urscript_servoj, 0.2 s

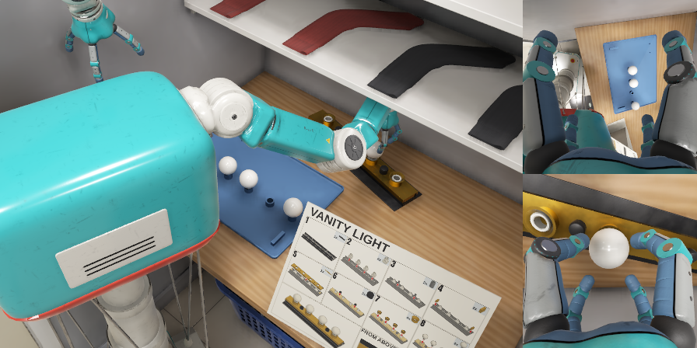R joints -20 49 56 66 43 -99 -34, 71 -785 114, 0 2 -100, 90 -44 -1, 61, tips 0 -37 123, 38 0 123, 0 37 123, -37 0 123. L joints 153 20 -95 94 133 -59 -117, 272 -141 510, 32 -19 -93, 78 -50 37, 126, tips 0 73 123, 73 0 123, 0 -73 123, -73 0 123. Torso joints 606. Base. Camera -698 70 1157, 58 -36 -73, -51 -86 2
servoj([-0.3431, 0.8545, 0.9860, 1.1553, 0.7536, -1.7353, -0.5857]) # right
rq_move(132) # right
set_thumb([0.000, -0.037, 0.123]) # right
set_index([0.038, 0.000, 0.123]) # right
set_middle([0.000, 0.037, 0.123]) # right
set_ring([-0.037, 0.000, 0.123]) # right
servoj([2.6769, 0.3549, -1.6494, 1.6431, 2.3244, -1.0319, -2.0453]) # left
rq_move(0) # left
set_thumb([0.000, 0.073, 0.123]) # left
set_index([0.073, 0.000, 0.123]) # left
set_middle([0.000, -0.073, 0.123]) # left
set_ring([-0.073, 0.000, 0.123]) # left
set_torso([0.606])
set_base([0.000, 0.000, 0.0000])

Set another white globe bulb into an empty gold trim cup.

servoj([-0.3534, 0.8430, 0.9428, 1.2416, 0.7483, -1.7401, -0.6218]) # right
set_index([0.038, 0.000, 0.122]) # right
set_base([0.000, 0.000, 0.0004])
